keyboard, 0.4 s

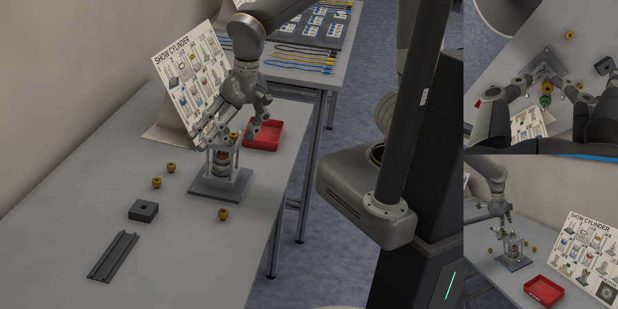R 59 650 1177, -1 100 0, -87 -1 -49, 36, tips 0 -28 176, 30 125 157, 0 31 179, -30 123 158. Base. Camera 824, 3 51 86, 100 -6 0

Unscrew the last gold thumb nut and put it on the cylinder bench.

> a16 r1 s2 e16 x11 middle 0 -3 -1
